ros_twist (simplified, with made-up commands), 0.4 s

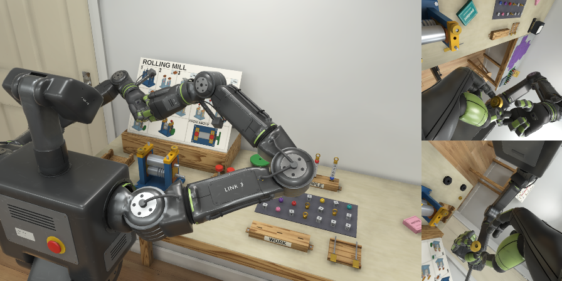R 374 -74 357, 69 63 -37, -73 60 -33, 35, tips 15 22 124, 24 72 125, 6 72 125, -10 40 66, -21 39 60. L 419 -30 327, -67 -64 37, 2 49 87, 10, tips 15 -30 124, 15 -64 125, 6 -45 63, -10 -43 56, -22 -42 51. Base. Camera -484 -546 821, 81 29 -51, 35 -94 2

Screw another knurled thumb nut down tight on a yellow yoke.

right_twist: {linear: {x: 0.055, y: 0.043, z: -0.038}, angular: {x: 0.02, y: 0.01, z: 0.02}}
right_gripper: {position: 0.035}
right_thumb: {thumb_x: 0.000, thumb_y: 0.000, thumb_z: 0.000}
right_index: {index_x: 0.000, index_y: 0.000, index_z: 0.000}
right_middle: {middle_x: 0.000, middle_y: 0.000, middle_z: 0.000}
right_ring: {ring_x: 0.000, ring_y: 0.000, ring_z: 0.000}
right_little: {little_x: 0.000, little_y: 0.000, little_z: 0.000}
left_twist: {linear: {x: 0.000, y: 0.000, z: 0.000}, angular: {x: 0.00, y: 0.00, z: 0.00}}
left_gripper: {position: 0.000}
left_thumb: {thumb_x: 0.000, thumb_y: 0.000, thumb_z: 0.000}
left_index: {index_x: 0.000, index_y: 0.000, index_z: 0.000}
left_middle: {middle_x: 0.000, middle_y: 0.000, middle_z: 0.000}
left_ring: {ring_x: 0.000, ring_y: 0.000, ring_z: 0.000}
left_little: {little_x: 0.000, little_y: 0.000, little_z: 0.000}
cmd_vel: {linear: {x: 0.000, y: 0.000}, angular: {z: 0.000}}
